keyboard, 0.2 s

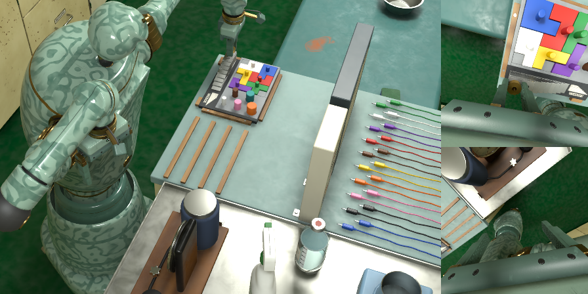R -233 1092 893, 0 100 0, -68 0 -73, 110. L 66 1291 1544, 0 100 0, -33 0 -94, 26. Base. Camera 1359, 2 75 66, 100 -2 0

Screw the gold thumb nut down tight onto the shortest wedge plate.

L> d1 x26
